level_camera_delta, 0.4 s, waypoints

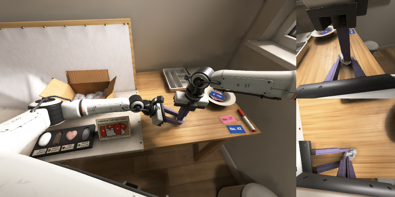R 164 487 306, -8 100 1, 99 8 -7, 2. L 160 509 314, 82 57 6, 8 0 -100, 42. Base. Head 15 48. Camera 529, 0 74 67, 100 0 0

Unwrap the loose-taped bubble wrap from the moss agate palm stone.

R494502499500500501498 L502501501500500501491 B500500500
